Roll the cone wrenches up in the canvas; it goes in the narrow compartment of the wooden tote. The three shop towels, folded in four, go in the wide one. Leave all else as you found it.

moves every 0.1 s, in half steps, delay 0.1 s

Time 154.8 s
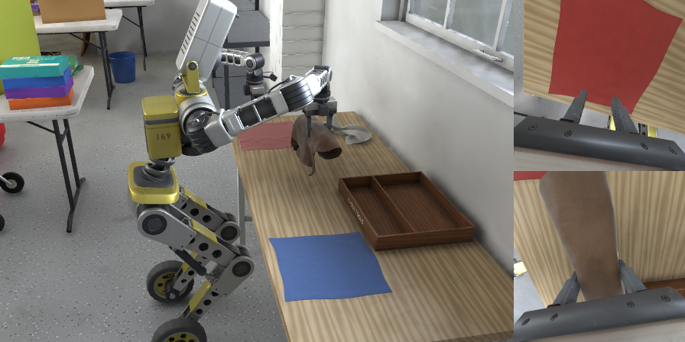C527 R554681666500600500597500525063e529620598 L498691743500600500525500403045e439640784

B508500507
B509500508
B510501508
B510501509
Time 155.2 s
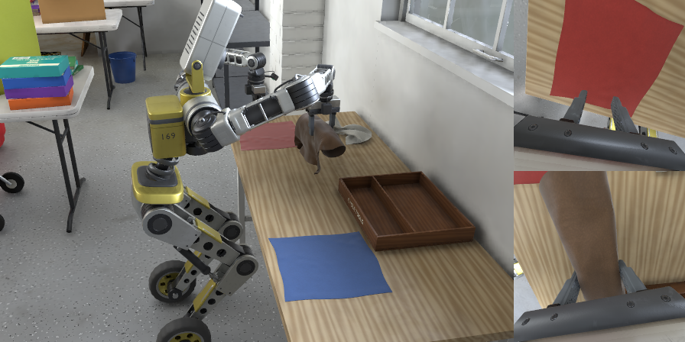C527 R558681669500600500596500527063e534620602 L500691745500600500527500404045e440640785

B510500508
B509500508
B508500507
B507500505
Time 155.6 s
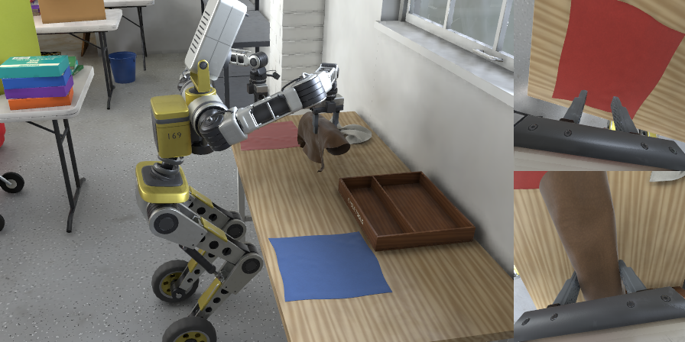C527 R561681674500600500596500529063e539620605 L501691748500600500529500404045e440640786

B505500504
B503500502
hold
hold
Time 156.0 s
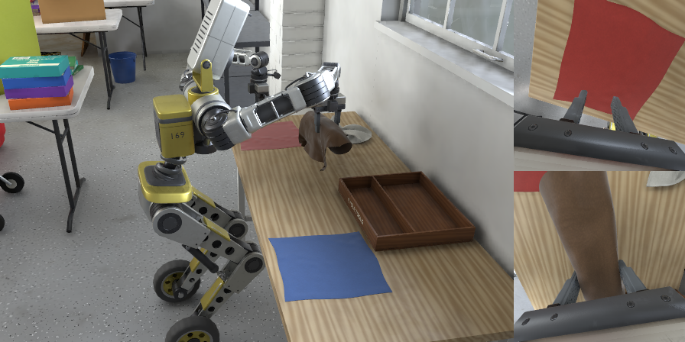C527 R563681675500600500595500530063e541620606 L502691749500600500530500405045e441640787

hold
hold
hold
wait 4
R516492476
